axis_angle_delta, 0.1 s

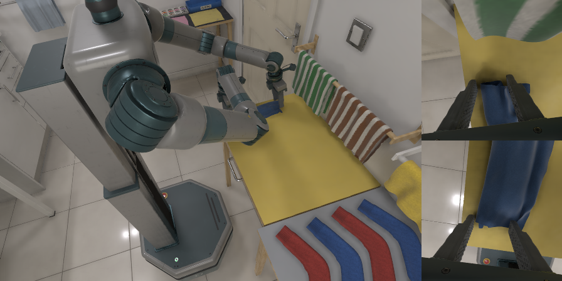R 396 234 778, 0 0 -100, -1 -100 0, 61. L 683 234 780, 23 0 -97, -1 -100 0, 52. Base. Camera 132 -585 1641, 12 63 -77, 95 -30 -9

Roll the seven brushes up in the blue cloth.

right position: 0.0 0.0 -0.4
left position: 0.1 0.0 -0.5
base: 0.0 0.0 0.0
